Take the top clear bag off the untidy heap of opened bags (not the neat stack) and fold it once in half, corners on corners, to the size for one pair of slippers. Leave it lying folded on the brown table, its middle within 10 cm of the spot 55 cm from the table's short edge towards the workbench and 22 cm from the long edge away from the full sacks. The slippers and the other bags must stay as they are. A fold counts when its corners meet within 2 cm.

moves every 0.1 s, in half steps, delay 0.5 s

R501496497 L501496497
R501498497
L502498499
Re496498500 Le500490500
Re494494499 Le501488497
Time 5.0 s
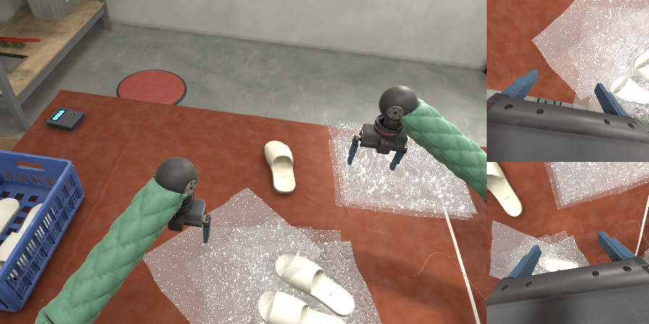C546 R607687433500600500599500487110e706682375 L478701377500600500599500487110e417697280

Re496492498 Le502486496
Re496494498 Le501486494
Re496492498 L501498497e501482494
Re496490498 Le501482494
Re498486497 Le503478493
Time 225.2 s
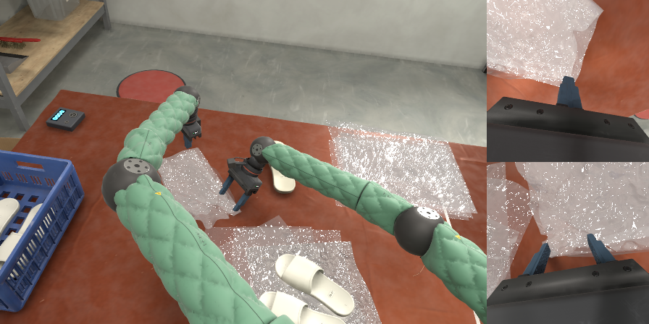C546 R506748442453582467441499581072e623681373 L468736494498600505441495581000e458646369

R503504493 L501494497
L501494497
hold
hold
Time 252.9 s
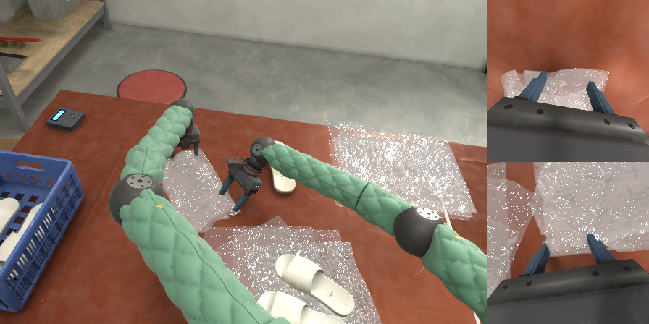C546 R506748441453581466441499581071e623681373 L464749493499600504595500532077e459657368

L505498485500532500500
L505510490500522500500
L501520494500510500500
L500518496500504500500
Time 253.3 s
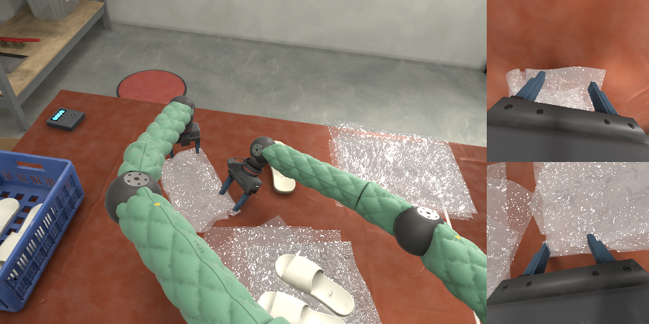C546 R506748441453581466441499581071e623681373 L465745493500600505596499527083e457655367

L501508497
L502504499500500500497
L502506499500500500503
L504506500500496500500
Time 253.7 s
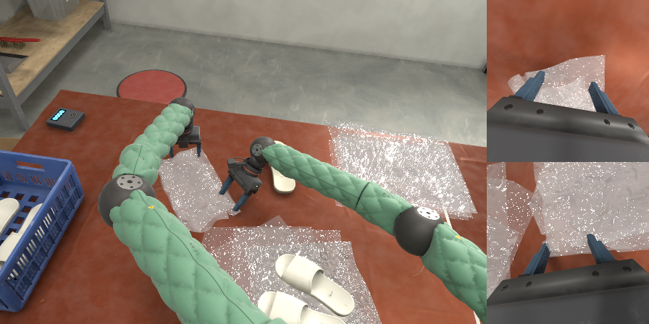C546 R506748441453581466441499581071e623681373 L466746491501600505600499506086e455655365

L506506501502494499508
L506506501501492497500
L504506502501492497504
L506506501501492497500
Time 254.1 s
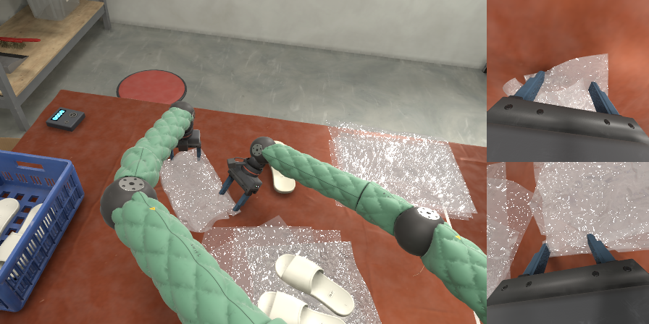C546 R506748441453581466441499581071e623681373 L465749491501600505600499504086e455657366

L506506501501492497504
L507506503501492497500
L506506501501492497503
L507506503501492497500
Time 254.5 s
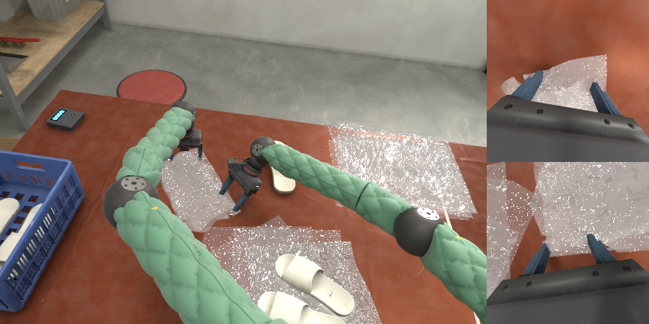C546 R506748441453581467441499581071e623681373 L466749491500600505600500508092e456657367

L507506503501492497503
L508506502501492497500
L508506502502492496504
L508506502502492496500
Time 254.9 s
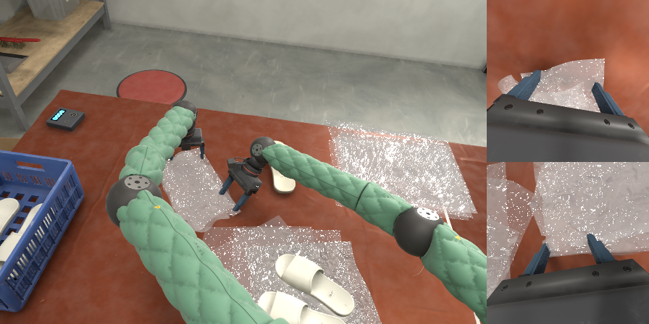C546 R506748441453581466441499581071e623681373 L466749492499600505599500514099e458657368

L507506500501492497497
hold
hold
hold
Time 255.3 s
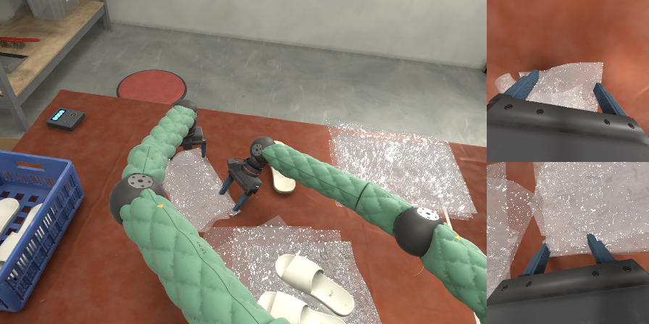C546 R506748441453581466441499581071e623681373 L467749493499600504598500520106e459658369

hold
hold
hold
hold
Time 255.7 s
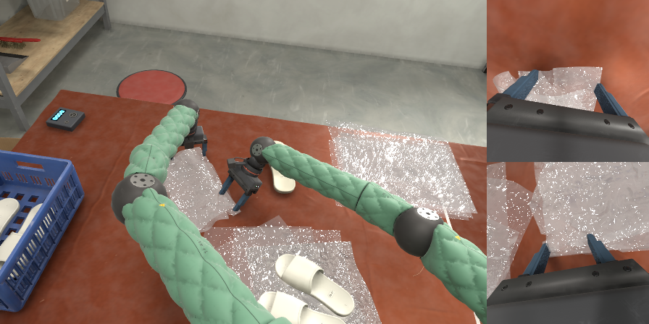C546 R506748441453581466441499581071e623681373 L468749494498600504597501525108e460658369

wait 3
L506482499e514504508
L506462499e509492504
L503446498
L501442494501496497489
L499454487501474497500
L494466478497450495476
L493470474496438493500e497498499
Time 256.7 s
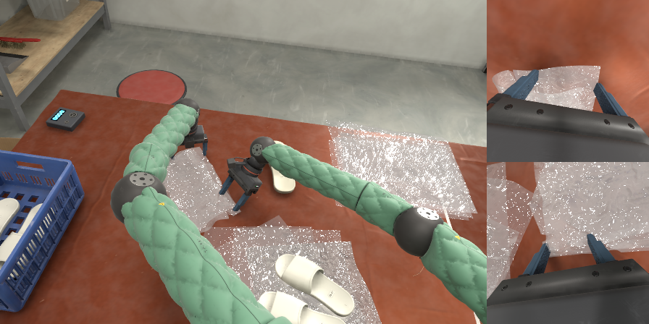C546 R506748442453581466441499581071e623681373 L468747494499600504597500525107e460657369

L496470474496436493487e497496499
L493470474497438495500e494494494
L494474475497440495495
L493486476496440493500
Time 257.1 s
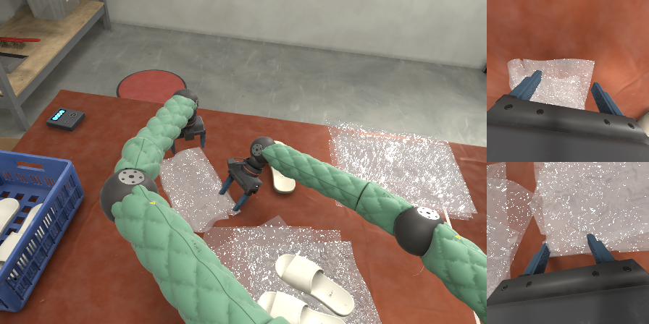C546 R506748441453581466441499581071e623681373 L468738492500600505592498538086e456652367

L494498478496440493494
L495504480497440495500
L493504481499440494495e497506495
L492502479498438492500
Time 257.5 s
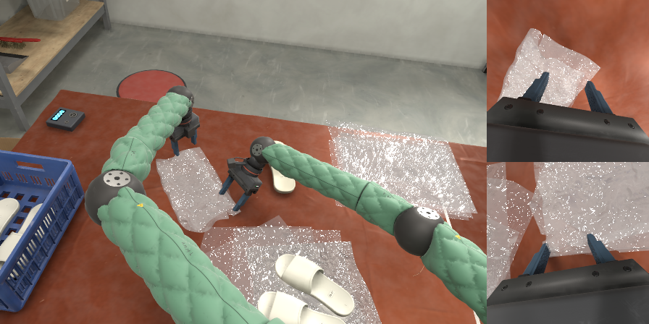C546 R506748441453581466441499581071e623681373 L466732487503600503564495577065e451648362

L493500481498440492494
L493502481496442493500
L492504479496440493495
L495504480499440494500e494506494
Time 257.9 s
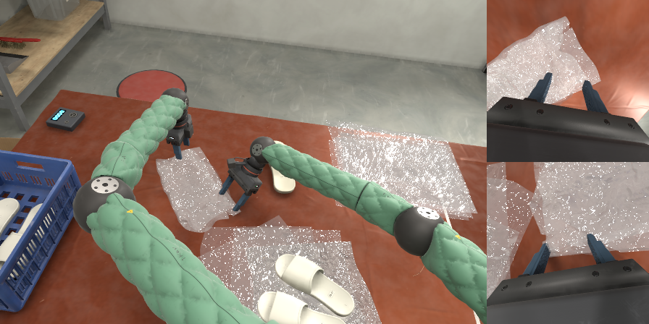C546 R506748441453581466441499581071e623681373 L465732483507600503522496598054e447648358

L493502481499444494500
L497498488498468497500
L499498494499490498500
L502496499500498500500
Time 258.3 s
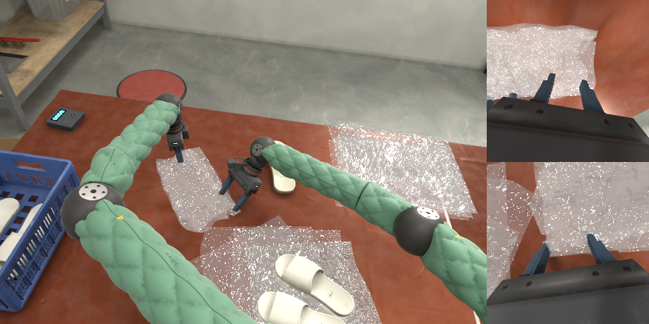C546 R506748441453581466441499581071e623681373 L463734479511599505475498597043e442648353

hold
hold
L504518502
L506538506
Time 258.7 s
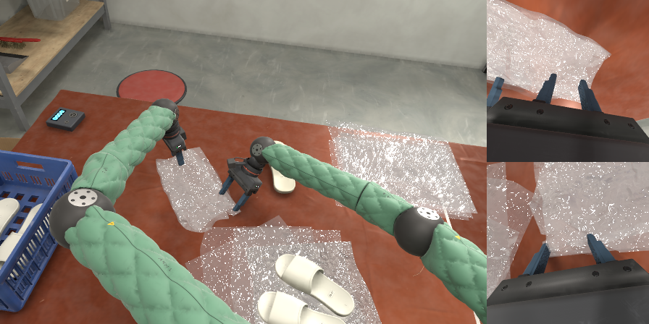C546 R506748441453581466441499581071e623681373 L461735476512599507446500584043e439648349

L509544506
L511538507
L511530507
L509520506
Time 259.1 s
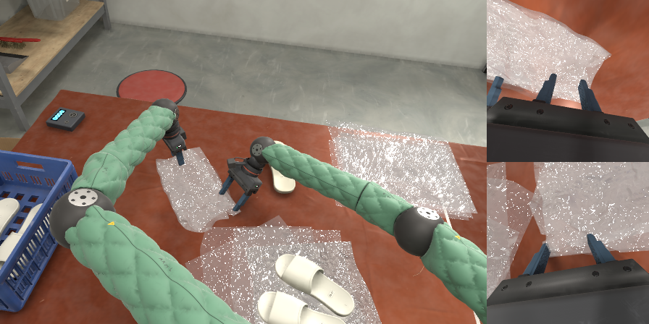C546 R506748441453581466441499581071e623681373 L461735476512599508445500584043e439648349

L512512509
L516504511e529512529
L520500514e533510534
L520496514
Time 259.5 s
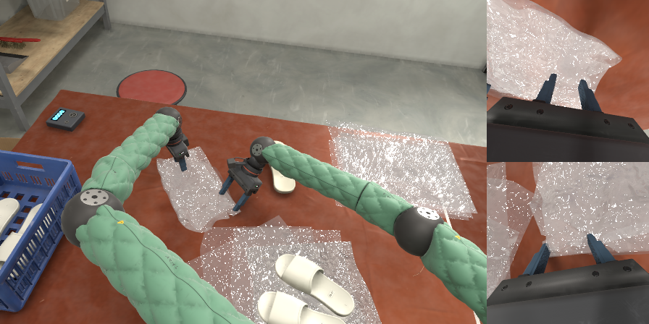C546 R506748441453581466441499581071e623681373 L463745478512599507445501584043e442652352

L519496512
L519496512
L517496513
L517496513
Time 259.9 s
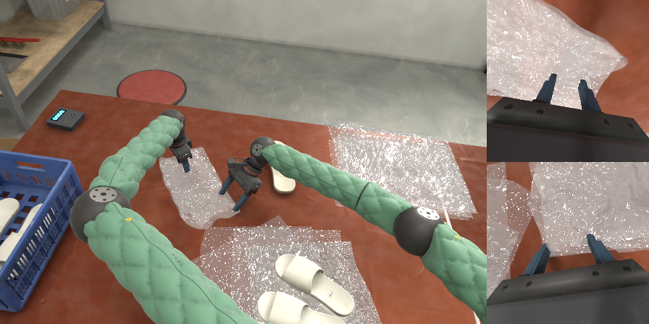C546 R506748441453581466441499581071e623681373 L466748481512599507445500584043e445653355

hold
hold
L501496497
hold
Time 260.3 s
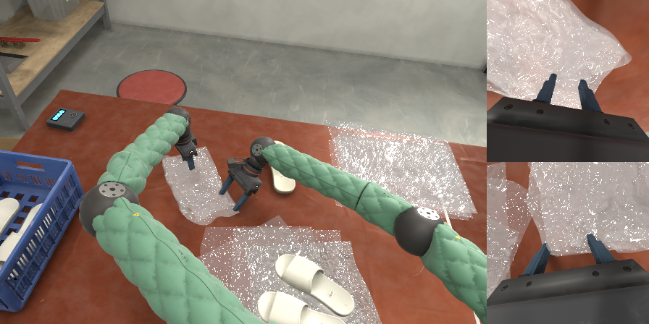C546 R506748441453581466441499581071e623681373 L470748484512599507445501584043e448654359

hold
L502496499
hold
L503496501
hold
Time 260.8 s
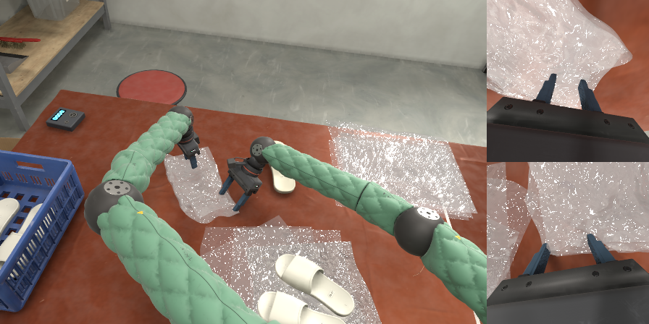C546 R506748441453581466441499581071e623681373 L471748486512599507445501584043e450654361

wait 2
L501496497
L501498497498500504500
L501502497495500510500
L499502498493498511500
L492500498495496508500
L489500497497494507500
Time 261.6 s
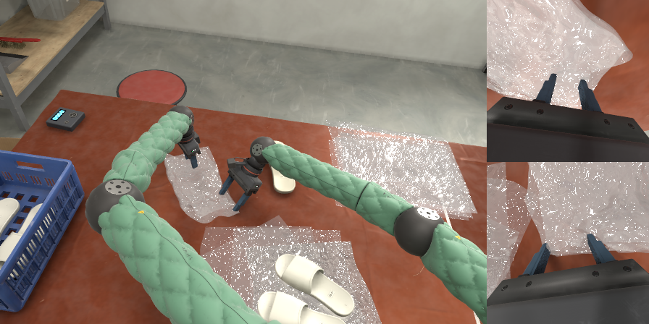C546 R506748441453581466441499581071e623681373 L471748486512599507445501584043e450654361

L486500497499494506500
L486500499498494504500
L483500499498492504500
L485500498498492504500
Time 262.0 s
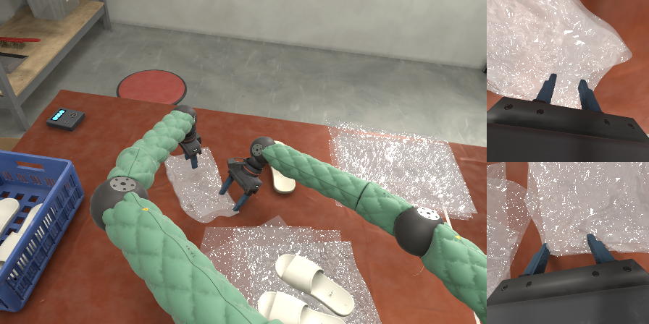C546 R506748441453581466441499581071e623681373 L471749486507600504445501583043e452654363

L485500498498492504500
L487500498498494504500
hold
hold
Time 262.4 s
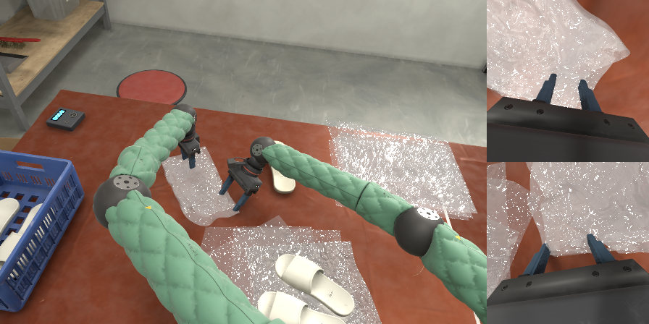C546 R506748441453581467441499581071e623681373 L468749486504600502441501581043e453653364

hold
hold
hold
hold
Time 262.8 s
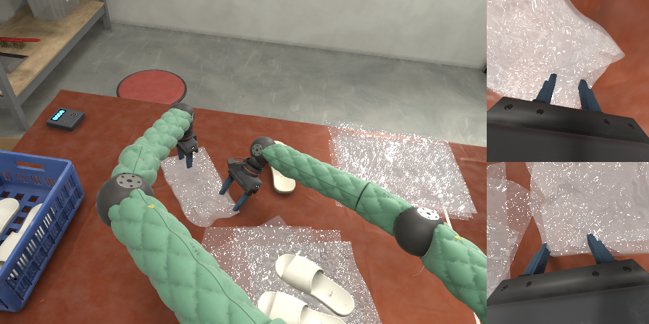C546 R506748441453581467441499581071e623681373 L466749486502600500437501577043e454654365

L502472499e517496516
L508444502501500502500
L533432512501502502500
L559440523500506500500
L571446527500508500500
L565450526500508500500
L541466513
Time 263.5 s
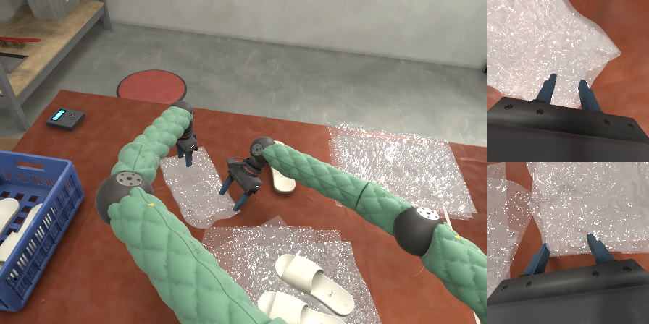C546 R506748442453581466441499581071e623681373 L466746486501600500437501577043e454652365

L515486502
hold
L501496497
R504504495
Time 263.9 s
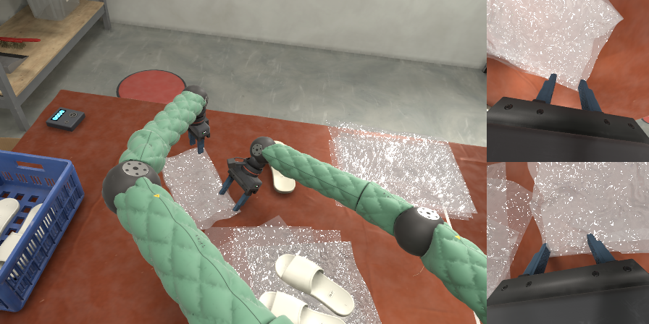C546 R506748441453581466441499581071e623681373 L478733492501600500440500580043e458647368

hold
hold
hold
hold
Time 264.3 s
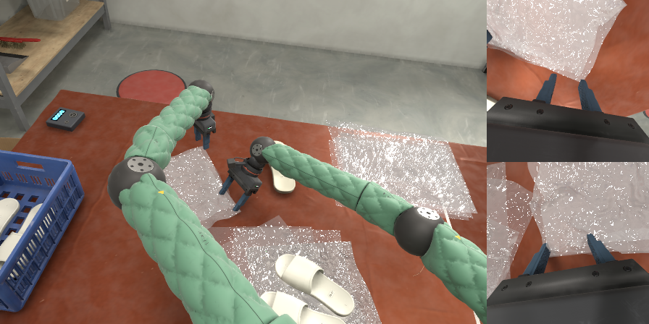C546 R506748441453581467441499581071e623681373 L481731493501600500441501581043e460646370

hold
L495498496501526502500e518508515
L488500496501550502503
L486498497500558500500
L483500496500560500504
L486500497500558500500
L485502495500558500500e517514513
L486500497500558500500
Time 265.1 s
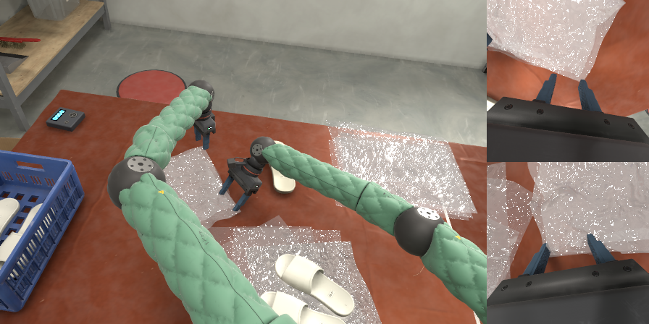C546 R506748441453581466441499581071e623681373 L480731493501600500448500585043e460645370

L486498497500558500503
L486502497500558500500
L485502498500560500500
L486502497501560502500
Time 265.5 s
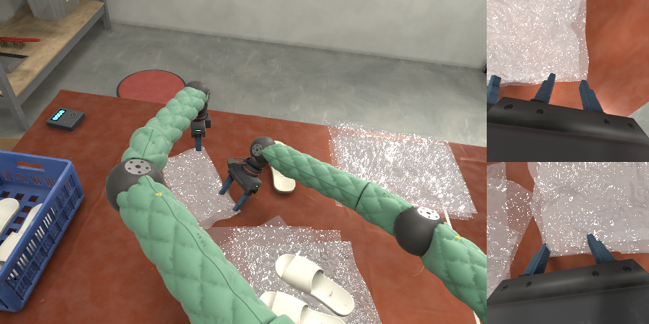C546 R506748441453581466441499581071e623681373 L477732492501600500490500600047e459647369

L485504495503558501500e513516510
L483506496503558501500e513516510
L483506496503558501503e513522510
L485508498504560500500e511522507
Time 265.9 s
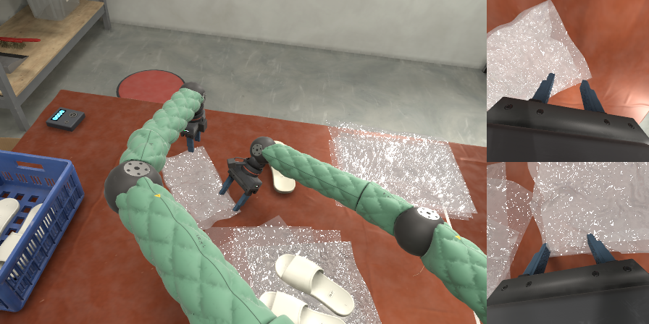C546 R506748441453581466441499581071e623681373 L473733492501600499535500594050e458648369

L485506498504558500504
L485508495504560502500
L486506497504560502506
L486506497503558501500
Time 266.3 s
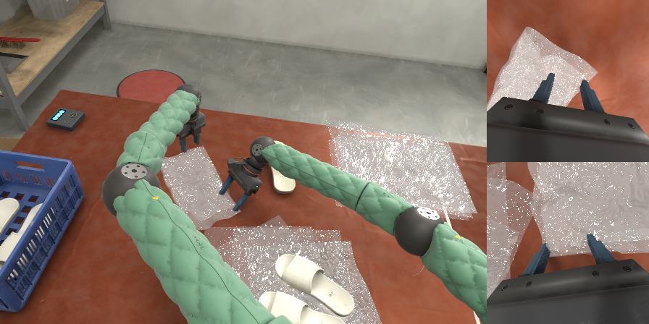C546 R506748441453581467441499581071e623681373 L470735492500600501572499569050e457649368

L486506497503554501500e516518511
L492502498503534501500
hold
hold
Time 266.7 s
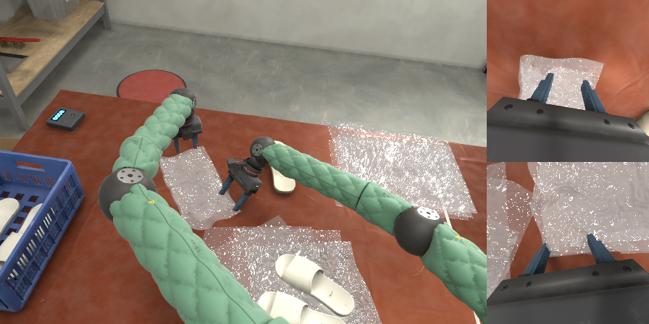C546 R506748441453581467441499581071e623681373 L466738491501600503595499530054e455651366

hold
hold
hold
L501516497
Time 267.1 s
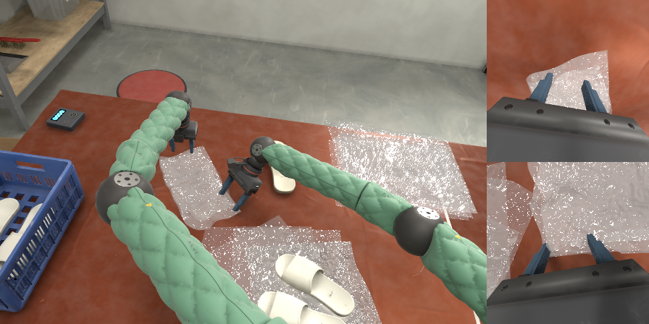C546 R506748441453581466441499581071e623681373 L463739492502600505600499493056e454652365

L501536497
L502540499500498500500
L504530500500494500500
L503516498
L501508497
L501504497500498500500
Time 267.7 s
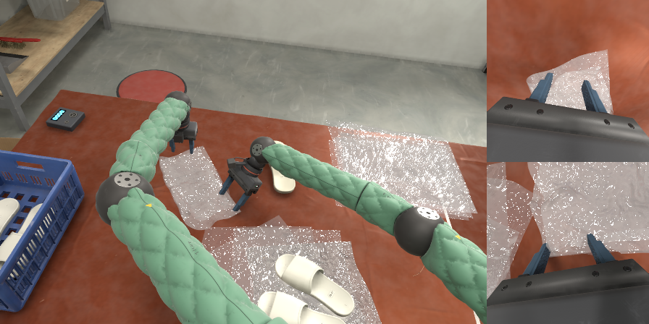C546 R506748441453581466441499581071e623681373 L463741491502600505600499492056e454653365

L502506499500498500505
L503506501500496500500
L506506501500492500509
L506506501500490500500
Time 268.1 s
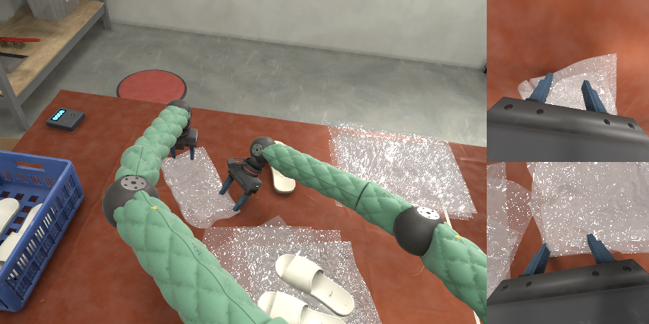C546 R506748441453581466441499581071e623681373 L463749492502600505600499495056e456657366

L506506501500490500504
L506506501502490499500
L506506501502490499503
L506506501500490500500
